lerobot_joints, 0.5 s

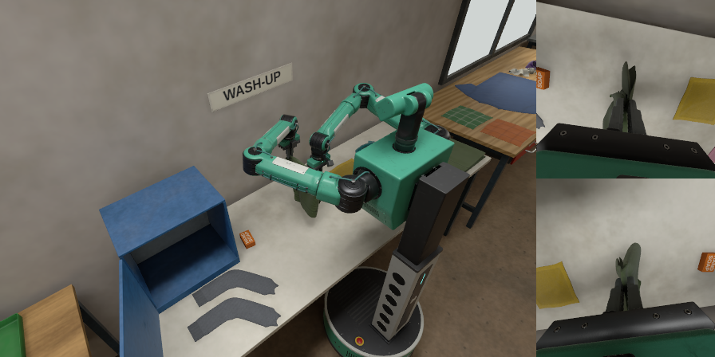R joints 102 3 -99 110 -82 78 -75, 392 110 325, 0 1 -100, -1 100 1, 7. L joints 96 29 -97 92 -85 86 63, 620 106 323, 0 0 -100, 0 -100 0, 8. Torso joints 768. Base. Camera -445 911 1326, 64 -40 -65, -58 -81 -8
{"right_j1.pos": 101.5, "right_j2.pos": 2.6, "right_j3.pos": -98.6, "right_j4.pos": 109.6, "right_j5.pos": -82.1, "right_j6.pos": 78.3, "right_j7.pos": -75.1, "right_grip.pos": 7, "left_j1.pos": 96.0, "left_j2.pos": 28.6, "left_j3.pos": -97.4, "left_j4.pos": 92.2, "left_j5.pos": -85.2, "left_j6.pos": 85.5, "left_j7.pos": 63.1, "left_grip.pos": 8, "t1.pos": 767.9, "forward.pos": 0.0, "left.pos": 0.0, "turn_left.pos": 0.0}

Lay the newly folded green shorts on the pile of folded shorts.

{"right_j1.pos": 102.7, "right_j2.pos": 2.1, "right_j3.pos": -98.0, "right_j4.pos": 110.6, "right_j5.pos": -80.7, "right_j6.pos": 78.2, "right_j7.pos": -73.9, "right_grip.pos": 4, "left_j1.pos": 97.2, "left_j2.pos": 29.3, "left_j3.pos": -97.6, "left_j4.pos": 94.2, "left_j5.pos": -84.2, "left_j6.pos": 85.9, "left_j7.pos": 64.4, "left_grip.pos": 7, "t1.pos": 768.0, "forward.pos": 0.2, "left.pos": -0.1, "turn_left.pos": 0.0}
